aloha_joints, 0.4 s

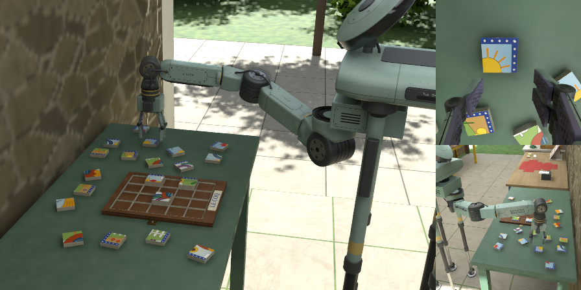R joints 37 106 -91 59 -75 97 103, 864 -74 897, -1 1 -100, -99 -16 1, 63. Torso joints 573. Base. Camera 56 1573 1676, 29 -86 -41, -94 -33 2
[0.647, 1.850, -1.594, 1.027, -1.310, 1.697, 1.805, 0.53, 0.573, 0.000, 0.000, 0.000]

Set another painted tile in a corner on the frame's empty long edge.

[0.627, 1.827, -1.618, 0.920, -1.337, 1.687, 1.712, 0.53, 0.573, 0.000, 0.000, 0.000]
